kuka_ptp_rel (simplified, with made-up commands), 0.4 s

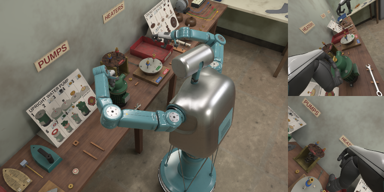R joints 94 72 -55 128 62 -68 46, 539 -268 334, 42 9 -90, 88 19 43, 32, tips 16 14 109, 16 80 109, 6 43 75. L joints 124 48 -100 90 121 -63 -14, 552 172 280, -11 -7 -99, -57 82 0, 3, tips 18 -34 106, 19 -58 108, 7 -45 62. Torso joints 213. Base. Camera -249 902 1347, 41 -53 -74, -79 -61 0

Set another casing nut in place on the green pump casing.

R: PTP_REL {A1 -0.03, A2 0.44, A3 0.13, A4 0.28, A5 0.22, A6 0.18, A7 0.01}
R: GRIP(32.6)
L: PTP_REL {A1 0.25, A2 0.10, A3 -0.01, A4 0.47, A5 -0.14, A6 0.04, A7 0.41}
L: GRIP(0.0)
SET_base({forward 65.4, left 70.2, turn_left -11.49})
